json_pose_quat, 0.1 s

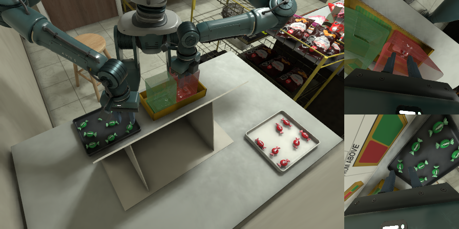R 481 -110 62, 1 0 -100, -17 -99 0, 36. L 327 114 66, -1 0 -100, -68 73 1, 31. Base. Camera 903 -4 652, -59 7 -81, 11 99 1
{"right": {"position": [0.481, -0.110, 0.062], "rotation": [0.002, 0.997, -0.083, 0.004], "gripper": 0.036}, "left": {"position": [0.327, 0.114, 0.066], "rotation": [0.002, 0.365, -0.931, -0.004], "gripper": 0.031}, "base": [0.000, 0.000, 0.000]}

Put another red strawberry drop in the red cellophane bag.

{"right": {"position": [0.481, -0.110, 0.063]}, "left": {"position": [0.328, 0.115, 0.119], "rotation": [0.002, 0.365, -0.931, -0.003]}}
